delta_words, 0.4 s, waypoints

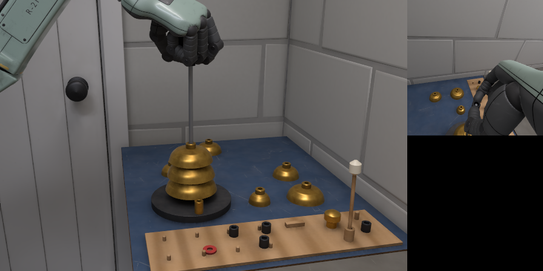R -20 127 766, 18 91 39, 91 0 -41, 3, tips 23 40 129, 24 69 130, 8 54 76, -13 52 67. Base. Camera 400, 0 32 95, 100 0 0

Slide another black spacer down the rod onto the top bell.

R left 1 down 74 close 2t502508497i501493496m500499501r500500500
